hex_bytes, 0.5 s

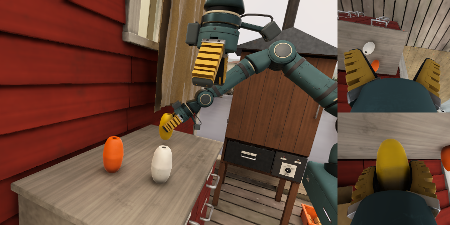R 19 233 830, -72 69 -3, 4 0 -100, 56. L 81 19 380, 0 100 0, -39 0 -92, 87. Camera 335, 3 21 98, 99 -13 0

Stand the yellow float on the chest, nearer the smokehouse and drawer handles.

BBB7FE53375A80475B7B38007FF800800800800009
